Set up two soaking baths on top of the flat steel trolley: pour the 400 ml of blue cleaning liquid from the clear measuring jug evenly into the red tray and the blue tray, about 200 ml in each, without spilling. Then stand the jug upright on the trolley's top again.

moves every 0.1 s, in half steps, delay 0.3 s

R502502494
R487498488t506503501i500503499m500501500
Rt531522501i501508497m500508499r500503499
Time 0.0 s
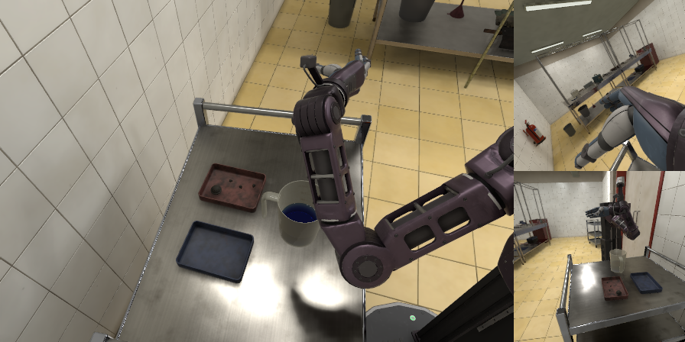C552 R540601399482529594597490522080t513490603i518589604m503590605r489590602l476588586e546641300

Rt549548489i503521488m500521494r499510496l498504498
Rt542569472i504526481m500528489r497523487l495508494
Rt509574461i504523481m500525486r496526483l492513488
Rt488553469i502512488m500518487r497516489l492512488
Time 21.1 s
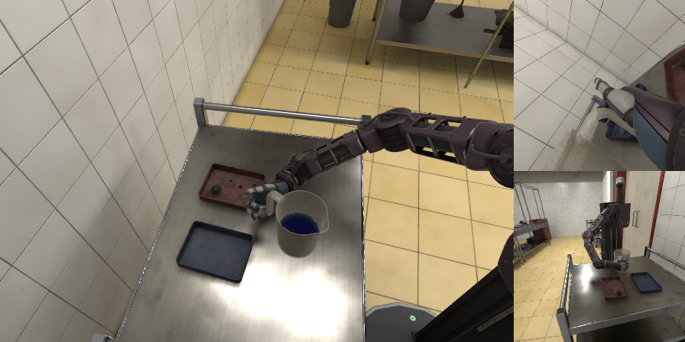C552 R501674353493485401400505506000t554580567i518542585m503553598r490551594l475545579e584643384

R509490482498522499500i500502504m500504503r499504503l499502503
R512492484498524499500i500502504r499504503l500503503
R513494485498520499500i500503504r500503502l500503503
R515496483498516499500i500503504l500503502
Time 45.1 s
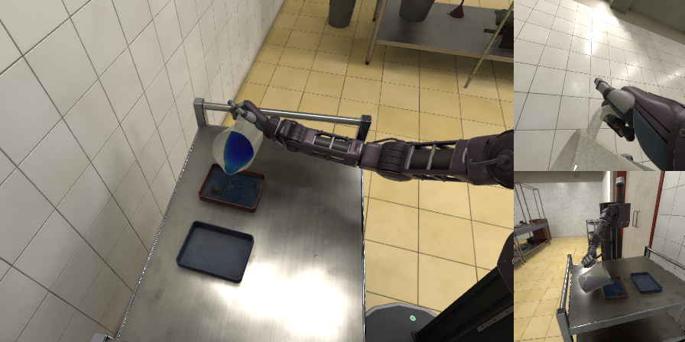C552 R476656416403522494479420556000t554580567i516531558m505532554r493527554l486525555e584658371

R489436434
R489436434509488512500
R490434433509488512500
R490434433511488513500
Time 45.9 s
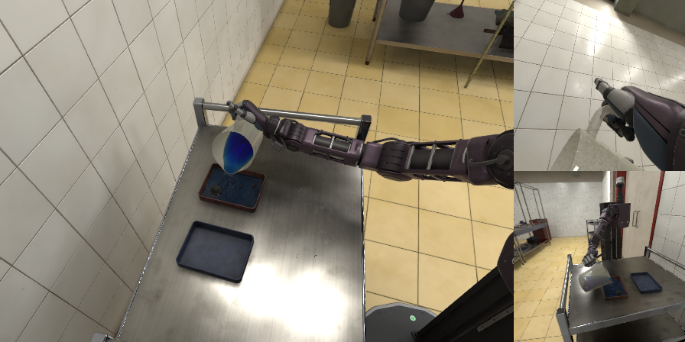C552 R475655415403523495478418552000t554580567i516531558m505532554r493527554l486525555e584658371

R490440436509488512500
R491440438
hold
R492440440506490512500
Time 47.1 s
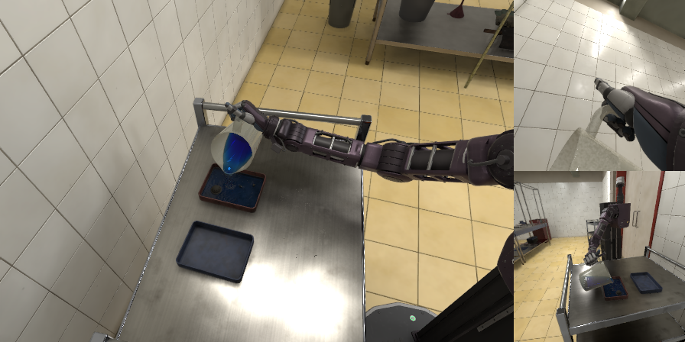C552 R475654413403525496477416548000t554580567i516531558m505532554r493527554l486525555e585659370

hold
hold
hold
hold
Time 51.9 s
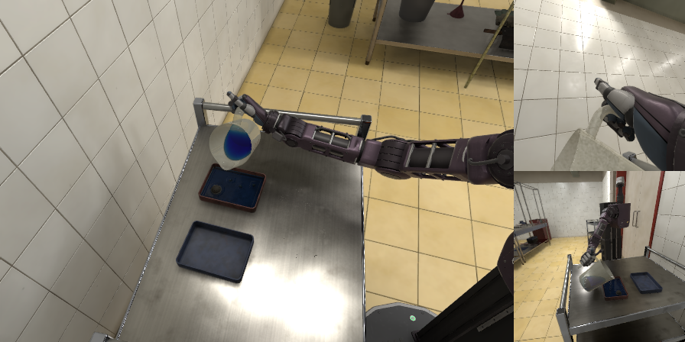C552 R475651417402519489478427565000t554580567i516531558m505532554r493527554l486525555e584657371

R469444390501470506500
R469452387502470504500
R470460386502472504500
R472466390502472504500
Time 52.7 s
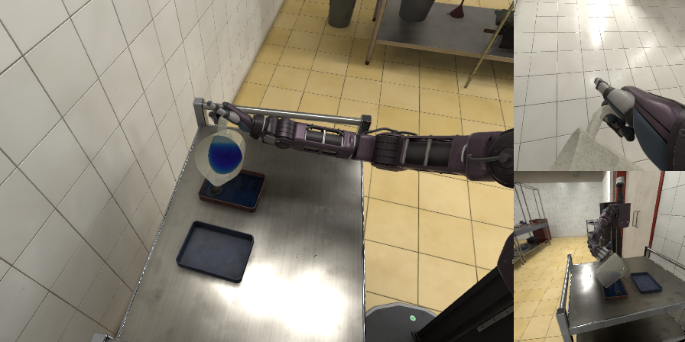C552 R465644396408521467462430561000t554580567i516531558m505532554r493527554l486525555e580653374

R480488396504478501500m499504499
R482492397504478501500
R484496401507480500500
R486500408507482500500i500501499m501503497
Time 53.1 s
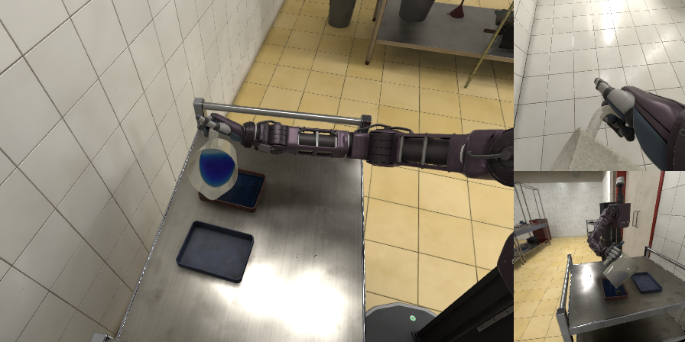C552 R461644385413524457454429554000t554580567i516531558m504533555r493527554l486525555e576650374

R489502414507486500500
R490506423506488499500
R494506431506492499500
R497508440506494499500m500500498
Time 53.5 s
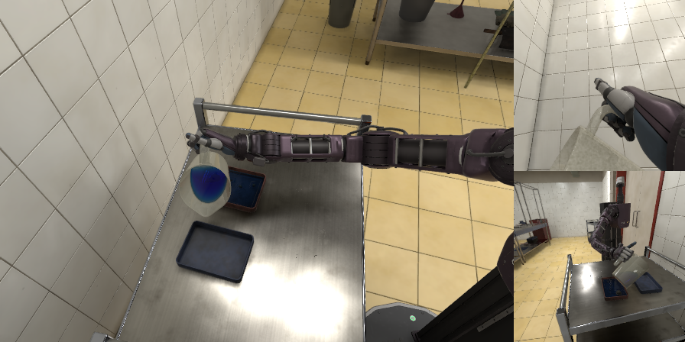C552 R457646372417527450449427546000t554580567i516531558m504534555r493527554l486525555e572649372

R498506449i500501499m500500497
R501506458503496500500i500501498m500500496
R502504467m501501496
R503502472m501502496
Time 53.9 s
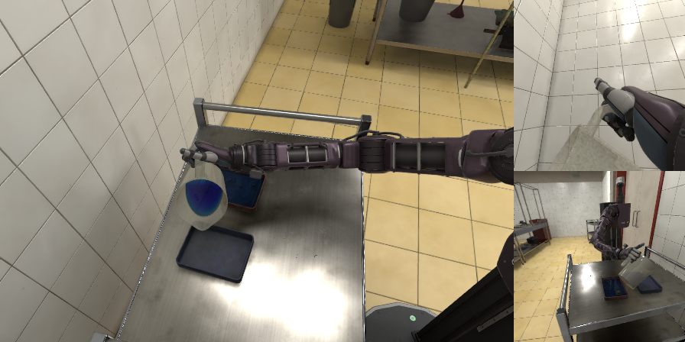C552 R455648364419530449447426541000t554580567i516532557m504533555r493527554l486525555e569650369

R502500477501498498500m501503497
hold
R503498480
hold
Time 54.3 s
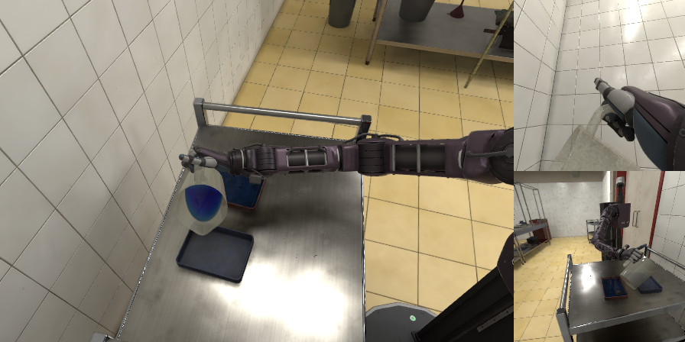C552 R455649362420530449446426540000t554580567i516532556m505533553r493527554l486525555e569651368

hold
hold
R503502480
hold
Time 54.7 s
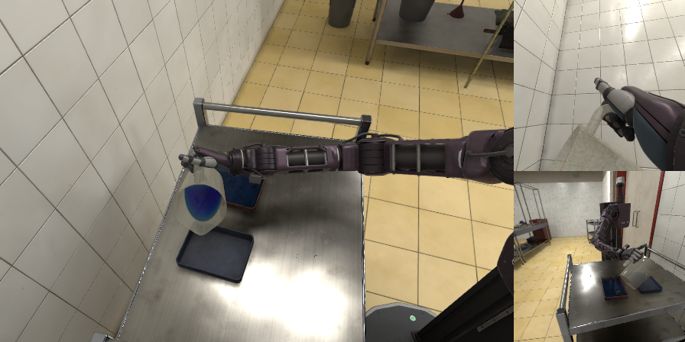C552 R455649362420531449446426540000t554580567i516532556m505534553r493527554l486525555e569650368

hold
hold
R505498476502498501500
R507498478503496500500
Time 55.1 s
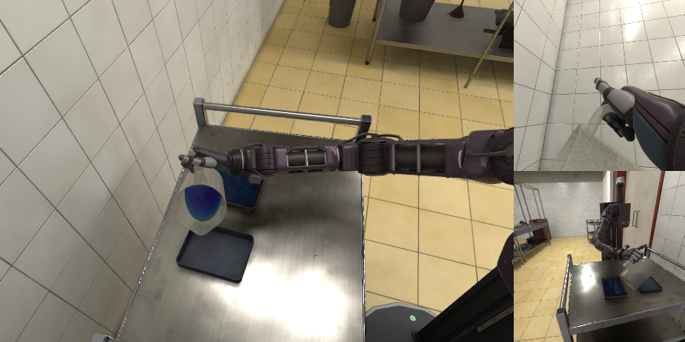C552 R455649362420531449446426540000t554580567i516532556m505534553r493527554l486525555e569650368

R511500476506496499500
R512502477508494499500
R513504475510494497500
R513504475510492497500
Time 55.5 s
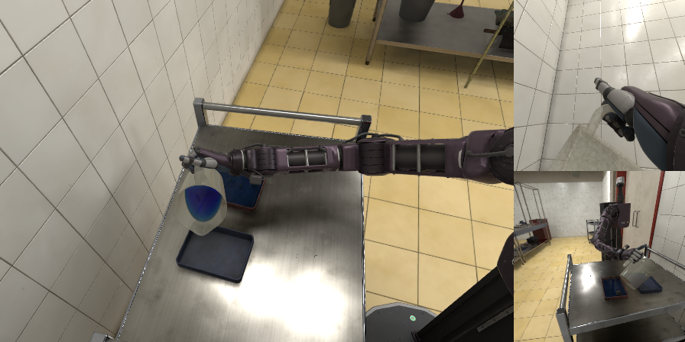C552 R455649362420531449446426539000t554580567i516532556m505534553r493527554l486525555e569650368

R515502476510494497500
R515504476508494499500
R512502474508494499500
R508502476507494500500
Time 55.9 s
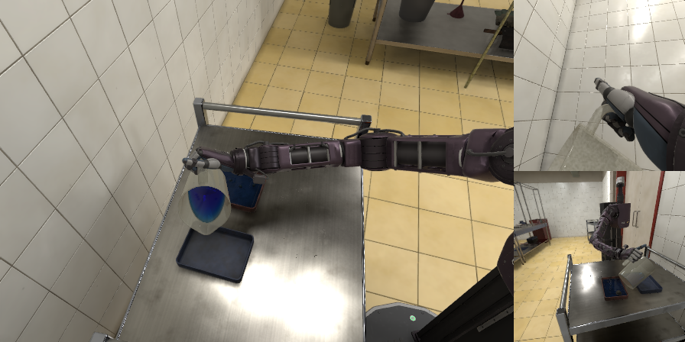C552 R457650361422536448444424533000t554580567i516532556m505534553r493527554l486525555e571649371

R505502476507496500500
R505502476
R503502475504498501500m499500501
R503500475
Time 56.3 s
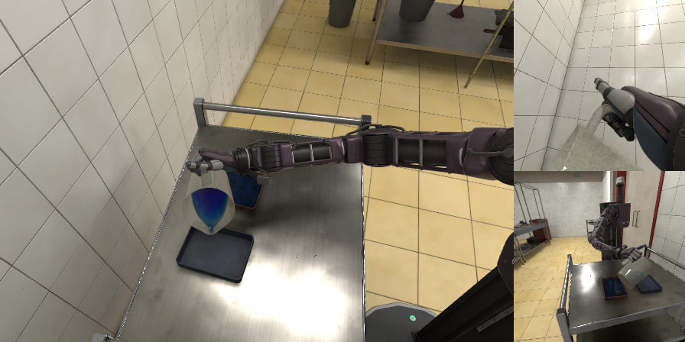C552 R459651361423539449443423527000t554580567i516533556m505534553r493527554l486525555e572648373

R502502477503500500500m499501501
R502502477503500500500m500502499l502499500
R504502478m501502498
R503502480504498501500m501503497
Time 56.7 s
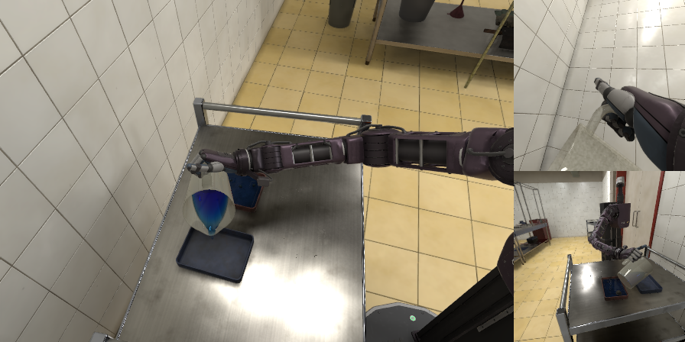C552 R459652360423539449443422525000t554580567i516532556m504533555r493527554l486525555e572648373

R503502480
R503504480506498499500
Rm500499499r498503497
R503504480m500498499
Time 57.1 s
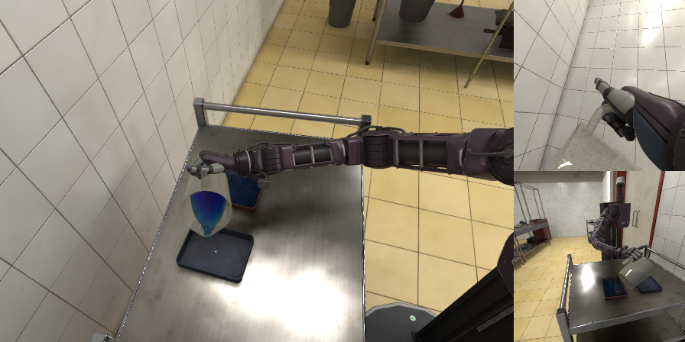C552 R459652359423540451443421524000t554580567i516533556m504534554r493527553l486526554e572649373

R503504480503500500500
R503504480504500501500m501499498
R503504480m501501497
R503504480503498500500m501503497
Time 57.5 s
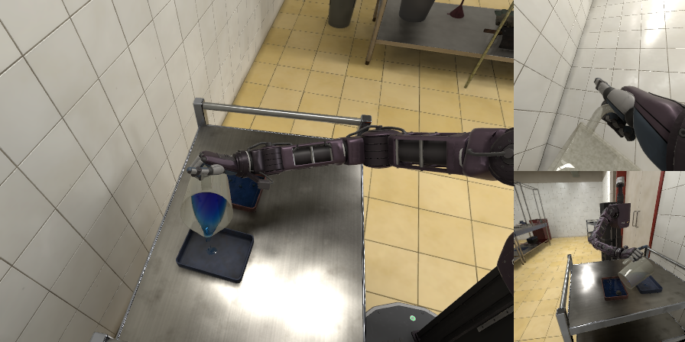C552 R459652359423541451443421522000t554580567i516532556m504533554r493528553l486526554e572648373

R503504480504498498500
R501504481506498499500
R501506481m499502501
R501506481504500501500
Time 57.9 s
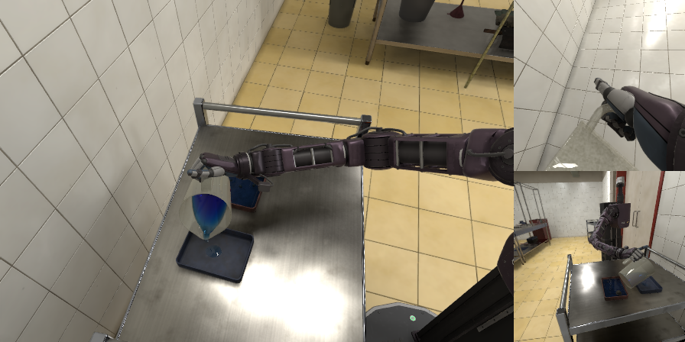C552 R460653358423542452444420521000t554580567i516532556m505533553r493528553l486526554e572649372

R501506481m499503501
R501504481504500498500
R501506481504500498500m500502499
R501506481506500499500m501502497
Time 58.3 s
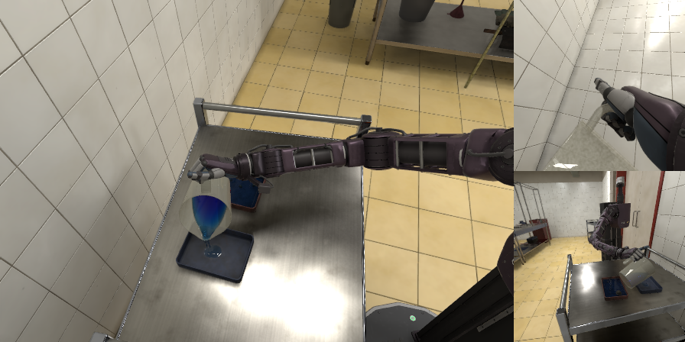C552 R460653357422543453444419519000t554580567i516533556m504534555r493528553l486526554e572649372

hold
R501506481506498499500
R501506481506498499500
R501506481506500499500
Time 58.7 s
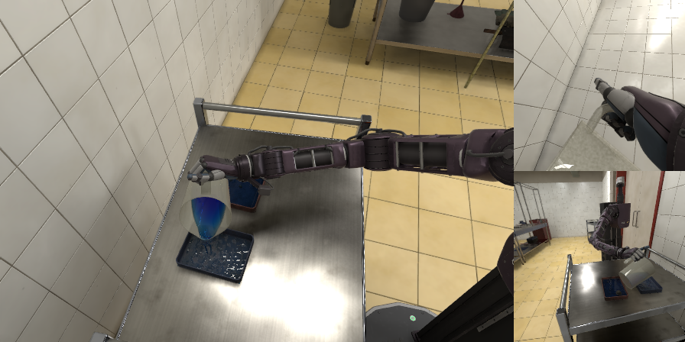C552 R460654357422544455444419517000t554580567i516533556m504535555r493528553l486526554e572650372

R503506482506500499500m500499499
R504506481m500498499
R501504481506498499500m500498498
R501504481506500499500
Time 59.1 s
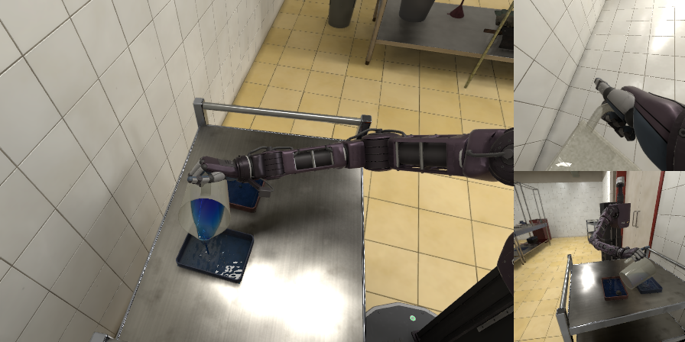C552 R460654356422545456445418515000t554580567i516533556m505535554r493528553l486526554e572650372

R501504481507500500500m500501497
R503504480m500504498
R501504481506498499500
R501504481506498499500
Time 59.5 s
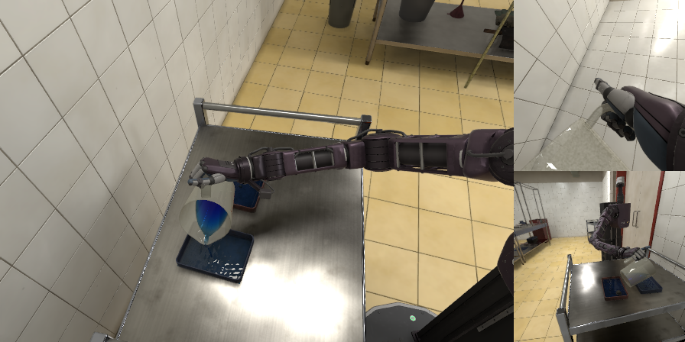C552 R460654355422546458445417512000t554580567i516532556m504531554r493528553l486526554e573650372

R500504483506500499500m500502501
R501504481506500499500
Rm501502501
Rm501502499
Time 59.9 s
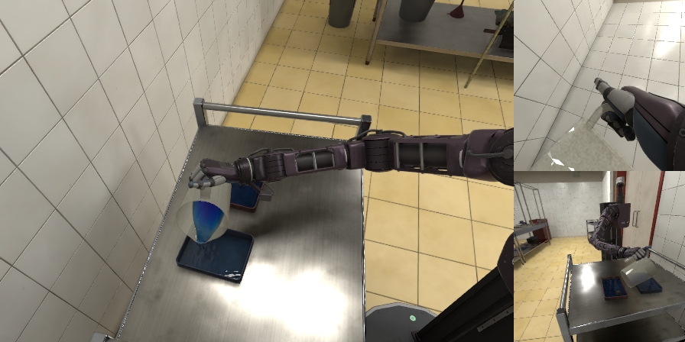C552 R460654354422547459445417509000t554580567i516533556m504533553r493528553l486526554e573650372

Rm501502498
Rm500502496
hold
hold
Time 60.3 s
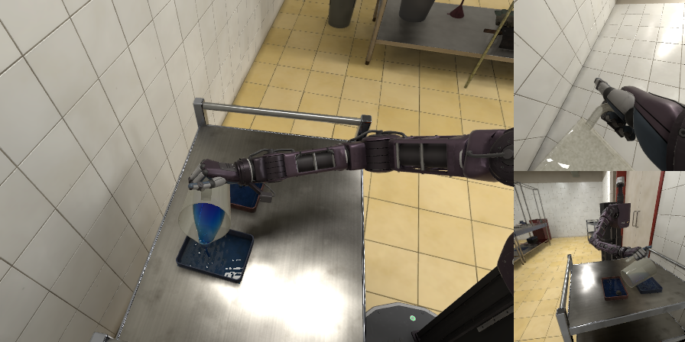C552 R460654353422547460446416508000t554580567i516533556m505534555r493528553l486526554e573651371

Rm499499500
hold
hold
hold
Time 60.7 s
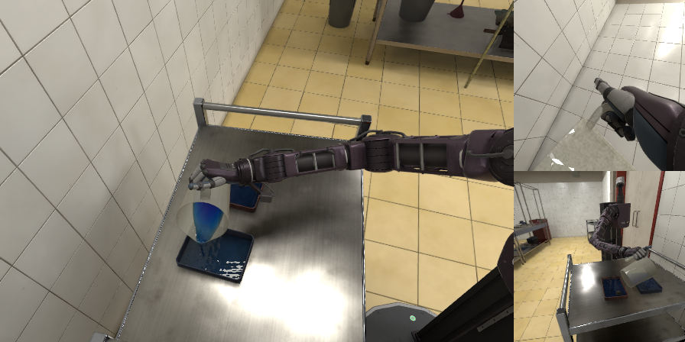C552 R460654353422547460446417508000t554580567i516533556m505534553r493528553l486526554e573651371

Rm501502499
Rm501504498
hold
hold
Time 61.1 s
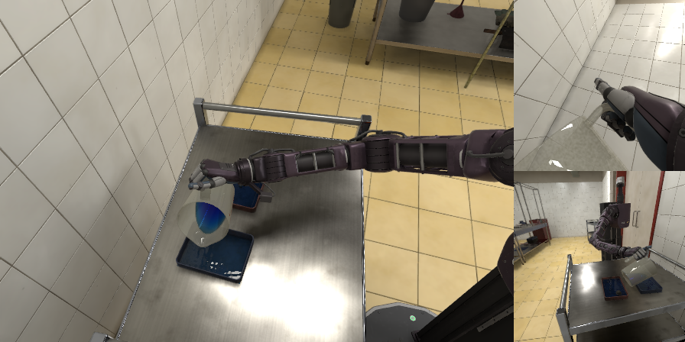C552 R460654353422547460446416508000t554580567i516533556m504532555r493528553l486526554e573651371

Rm500500499
hold
Rm500499498
hold
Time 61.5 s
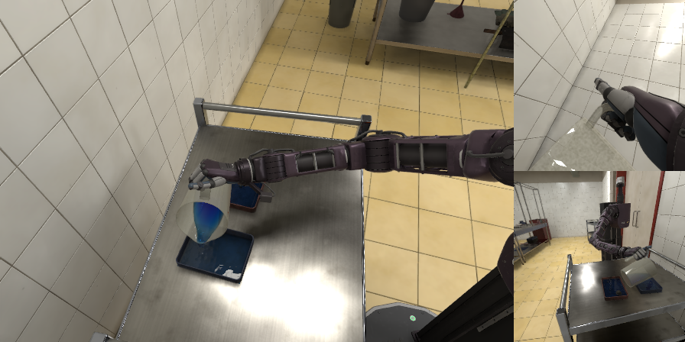C552 R460654353422547460446416508000t554580567i516533556m505534554r493528553l486526554e573651371

Rm500501497
Rm500503498
hold
hold
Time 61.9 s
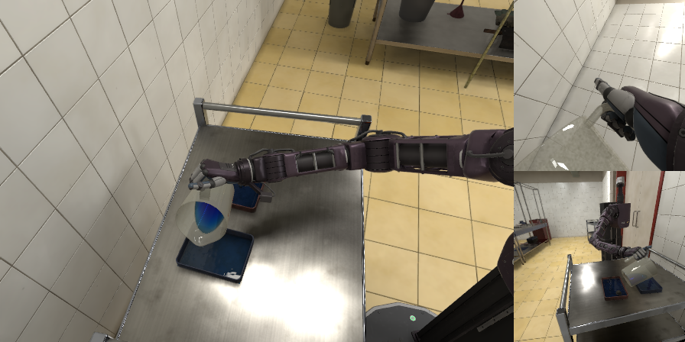C552 R460654353422547460446416508000t554580567i516533556m505532554r493528553l486526554e573651371

hold
Rm500501501
Ri500501499
Rm500502501
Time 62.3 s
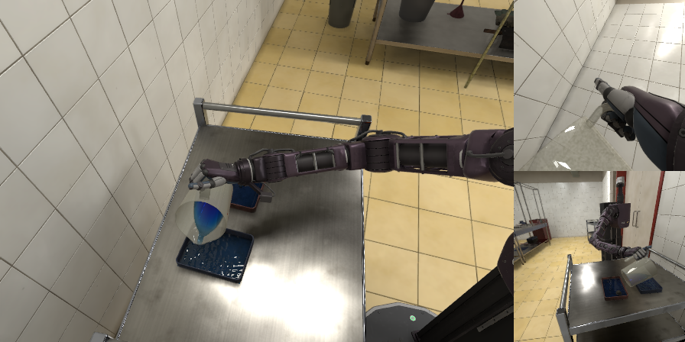C552 R460654353422547460446416508000t554580567i516533556m504533553r493528553l486526554e573651371

hold
Rm501503498
Rm501503496
hold
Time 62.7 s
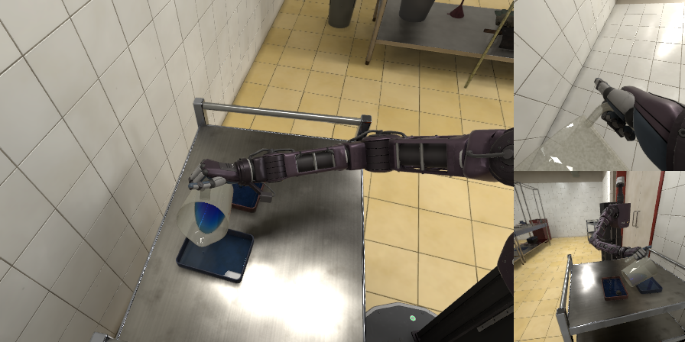C552 R460654353422547460446416508000t554580567i516533555m504534555r493528553l486526554e573651371

hold
Rm499498500
Rm498497501
Rm498497501
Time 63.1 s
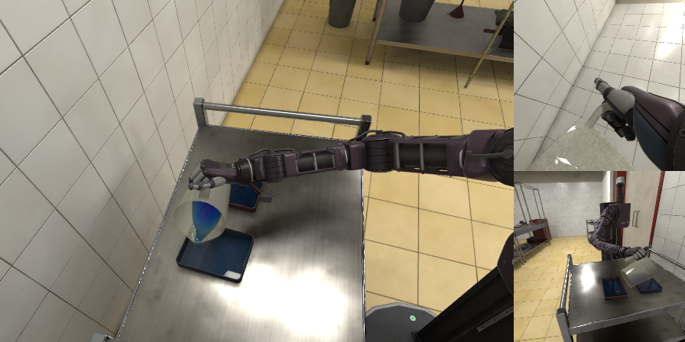C552 R460654353422547460446417508000t554580567i516534555m505535553r493528553l486526554e573651371

hold
Rm501501498
Rm502503497
hold
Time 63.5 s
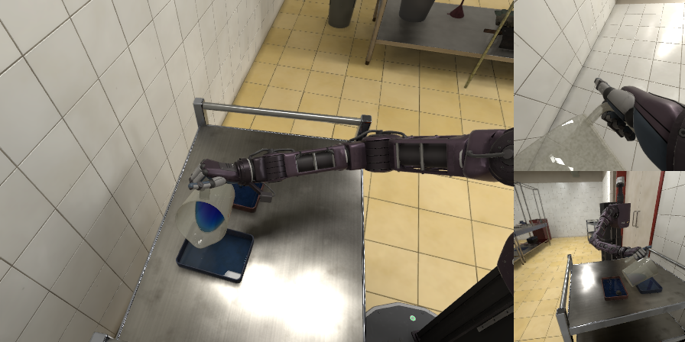C552 R460654353422547460446416508000t554580567i516533555m503531555r493528553l486526554e573651371

hold
Rm500502500
hold
Rm499503500
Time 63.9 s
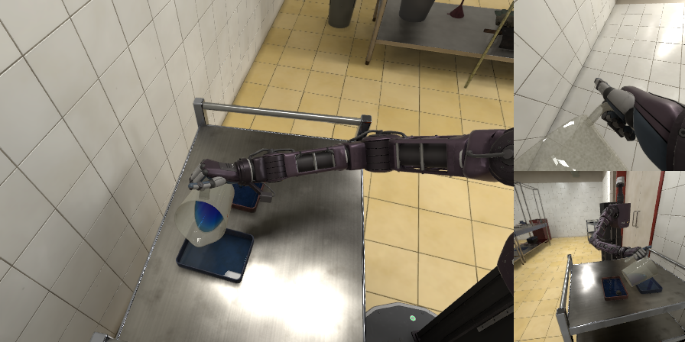C552 R460654353422547460446416508000t554580567i516533555m505533554r493528553l486526554e573651371

R502504487m499503499
R504504488m499503498
R507504490503500500500m500502497
R512504491506498499500
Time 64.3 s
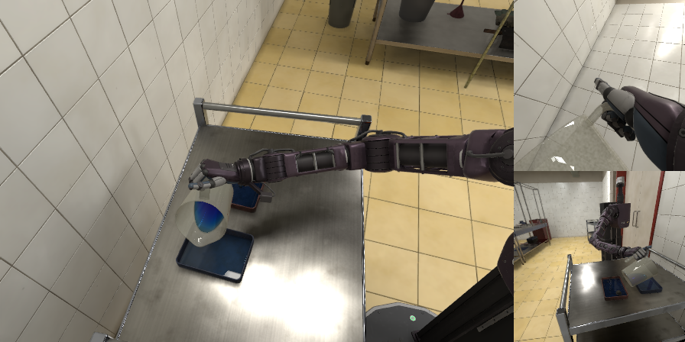C552 R460654353422547460446416508000t554580567i516533555m504534555r493528553l486526554e573651371

R515504493507498498500
R519502494507498498500
R519502494507500498500
R521504495507500498500
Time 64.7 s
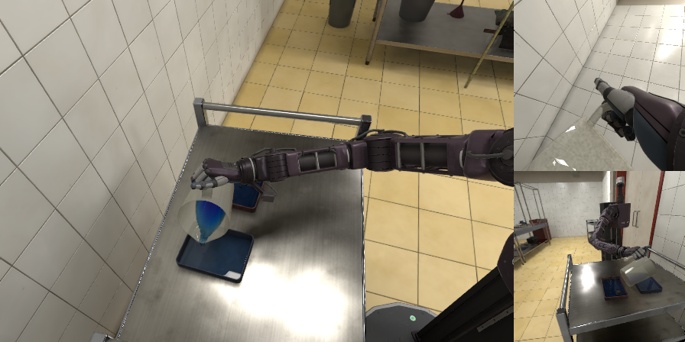C552 R462654354422548460446416506000t554580567i516534555m504535554r493528553l486526554e574651372

R519504494507500498500
R518504496508498499500
R518504493508498499500
R515504493508498499500
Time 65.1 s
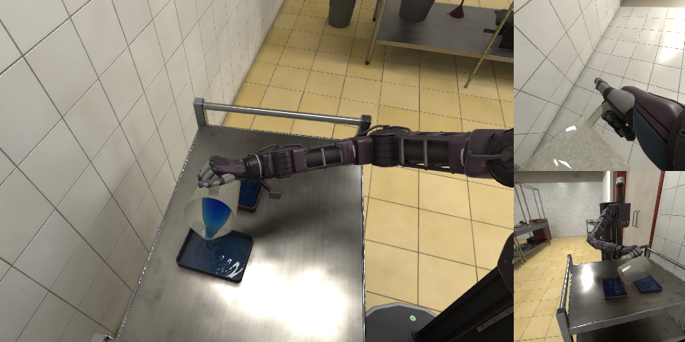C552 R466654356422550463445417503000t554580567i516534555m504535553r493528553l486526554e578650375

R511506488507500498500
R507506488507500498500
R503508482508500496500
R499508482510500497500
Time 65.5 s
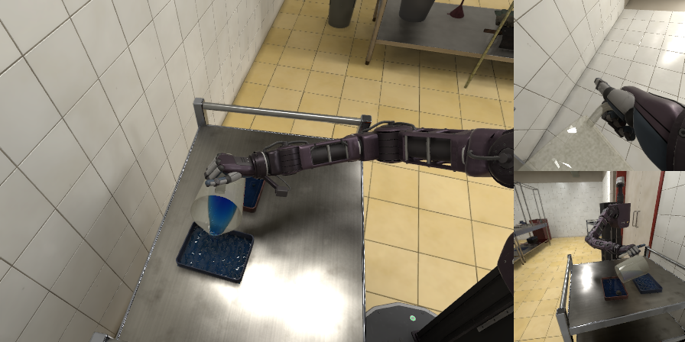C552 R469653357422552465445416499000t554580567i516534555m504535553r493528553l486526554e581649378

R497510480
R497510480507498498500
R500508480507498498500
R499506482510498497500
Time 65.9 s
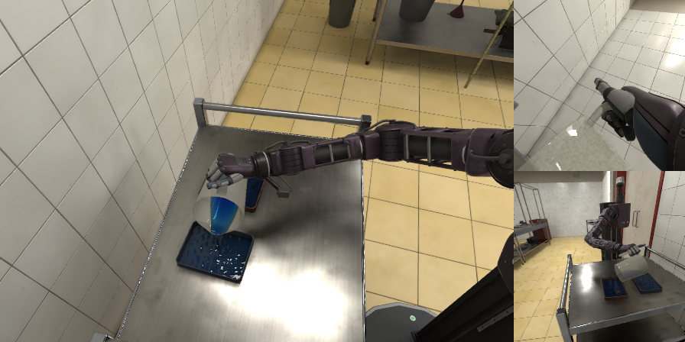C552 R470654356422554468444417495000t554580567i516534555m504535553r493528553l486526554e582649378

R499506482510500497500
R497504480510500497500
R497504480508500499500
R497504480508500499500
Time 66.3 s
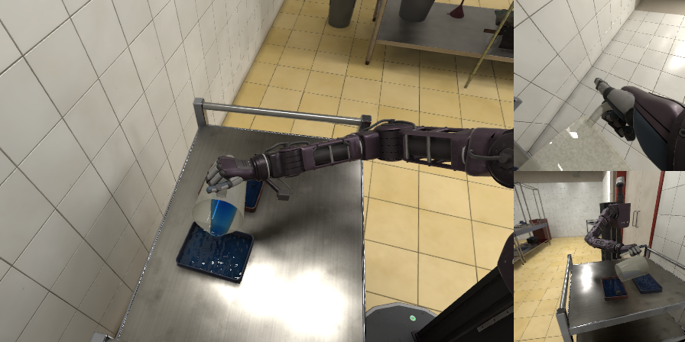C552 R470654355423556470444418492000t554580567i516534555m504535553r493528553l486526554e581648378

R497506480508500496500
R497504480508498496500
R497504480510498497500
R498502479511500498500
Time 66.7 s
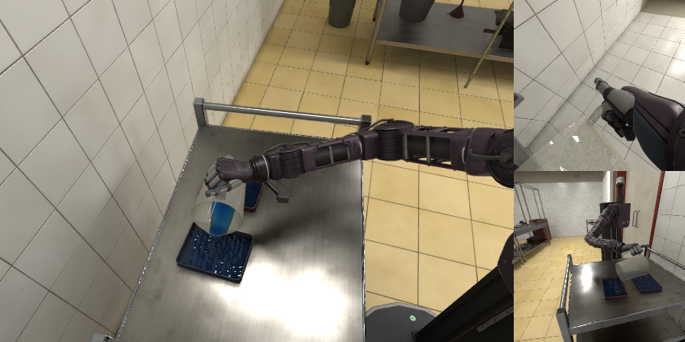C552 R470654353423557473444418488000t554580567i516534555m504535553r493528553l486526554e580648378

R497502478511500498500
R497504478511500498500
R497504478510498497500
R495504479510500497500
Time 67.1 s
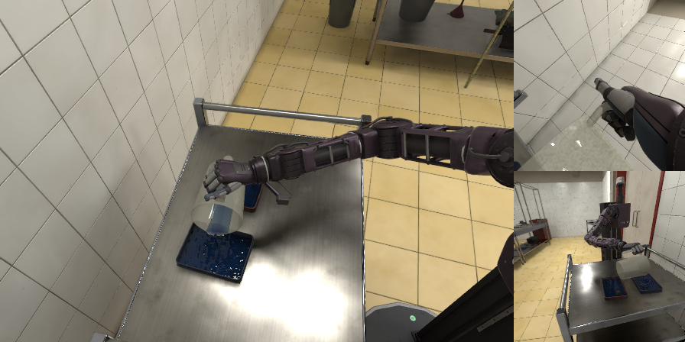C552 R470653351423560477443420483000t554580567i516534555m504535553r493528553l486526554e579646379

R497504480510500497500
R497506483
R498506486
R497506488504498498500m501498501
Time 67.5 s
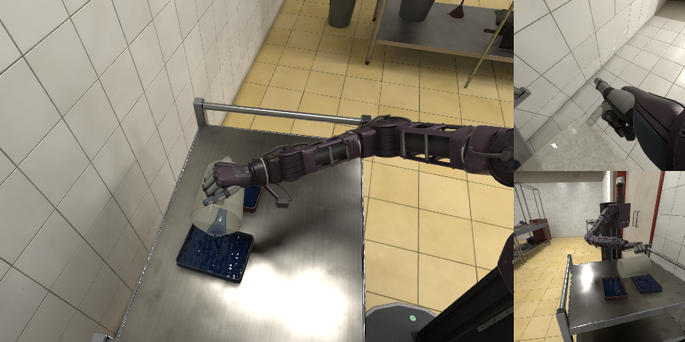C552 R469653349423561480442421478000t554580567i516534555m504535553r493528553l486526554e578645379

Rm502497501
Rm502497501
hold
Rm500501498
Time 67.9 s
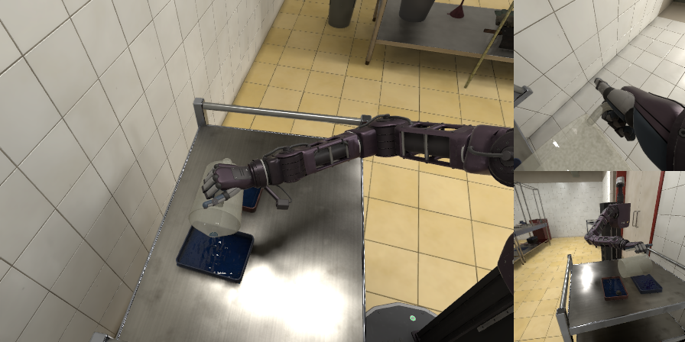C552 R469653348424562482442422476000t554580567i516534555m504534554r493528553l486526554e577645379

Rm499502498
R496510489m498503498
Rm498504498
hold
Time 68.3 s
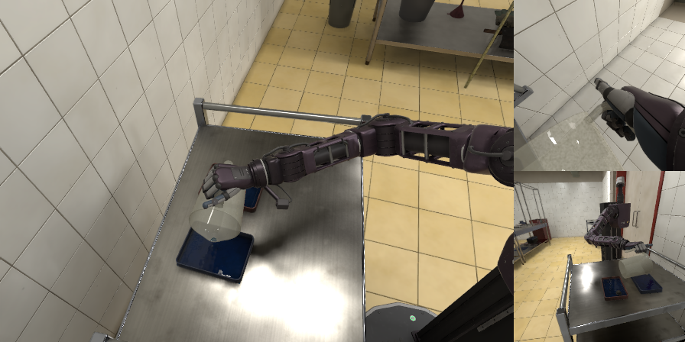C552 R469653348424562482442422476000t554580567i516533555m506532555r493528553l486526554e577644379

Rm499504498
Rm500502498
Rm501500498
hold
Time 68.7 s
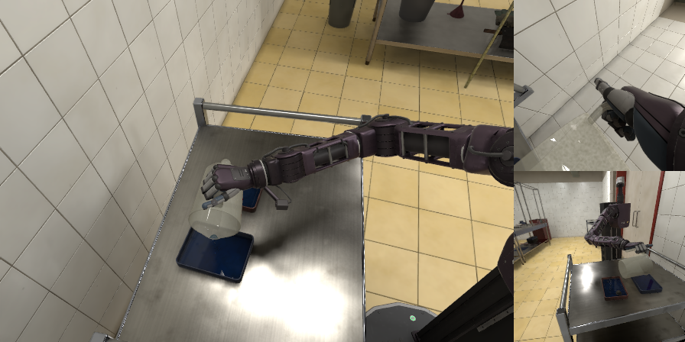C552 R469653348424562482442422476000t554580567i516534555m504535554r493528553l486526554e577645379

hold
hold
hold
hold
